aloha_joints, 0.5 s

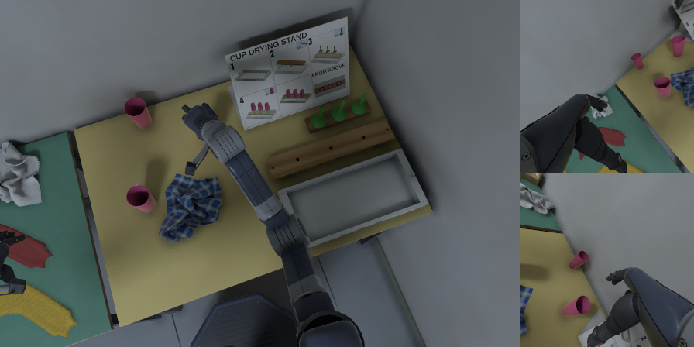R joints -1 61 -19 69 17 -79 -13, 683 -60 1128, 25 -10 -96, 83 53 16, 96, tips 15 -12 123, 24 105 124, 6 106 125, -10 40 66, -22 39 59. L joints 84 78 -48 102 77 -97 8, 424 423 1200, 0 0 -100, -100 0 0, 96, tips 15 12 123, 23 -106 124, 6 -106 125, -10 -40 66, -21 -39 60. Torso joints 660. Base. Camera 187 -101 2173, 30 -8 -95, -25 -97 0
[1.460, 1.354, -0.839, 1.783, 1.351, -1.686, 0.147, 1.00, 0.015, 0.012, 0.123, 0.023, -0.106, 0.124, 0.006, -0.106, 0.125, -0.010, -0.040, 0.066, -0.021, -0.039, 0.060, -0.016, 1.065, -0.338, 1.209, 0.304, -1.379, -0.222, 1.00, 0.015, -0.012, 0.123, 0.024, 0.105, 0.124, 0.006, 0.106, 0.125, -0.010, 0.040, 0.066, -0.022, 0.039, 0.059, 0.660, 0.000, 0.000, 0.000]

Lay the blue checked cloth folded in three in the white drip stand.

[1.460, 1.355, -0.839, 1.780, 1.352, -1.686, 0.145, 1.00, 0.015, 0.012, 0.123, 0.023, -0.106, 0.124, 0.006, -0.106, 0.125, -0.010, -0.040, 0.066, -0.021, -0.039, 0.060, 0.281, 1.003, -0.642, 1.114, 0.683, -1.277, -0.243, 1.00, 0.015, -0.012, 0.123, 0.023, 0.106, 0.124, 0.006, 0.106, 0.125, -0.010, 0.040, 0.066, -0.021, 0.039, 0.059, 0.659, 0.000, 0.000, 0.000]
